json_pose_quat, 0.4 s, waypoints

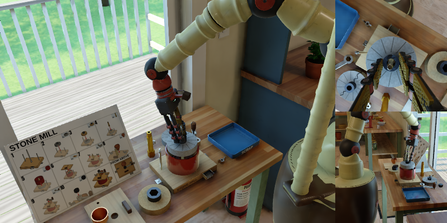R 344 452 183, -17 -24 -96, -81 58 0, 34. Camera -508 666 892, 81 -16 -56, -23 -97 -5
{"arm": {"position": [0.344, 0.452, 0.183], "rotation": [0.131, 0.451, -0.880, 0.069], "gripper": 0.034}}

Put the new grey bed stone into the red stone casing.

{"arm": {"position": [0.344, 0.451, 0.142], "gripper": 0.022}}
